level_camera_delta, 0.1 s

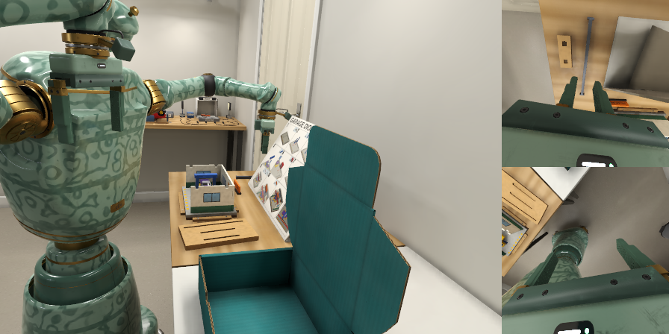R -263 114 544, 0 100 0, -28 0 -96, 110. L 70 289 1202, -1 100 0, 8 0 -100, 30. Base. Camera 410, 2 29 96, 100 -6 0

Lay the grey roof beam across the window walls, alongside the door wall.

R500500500 L500528502500489500500 B500500500
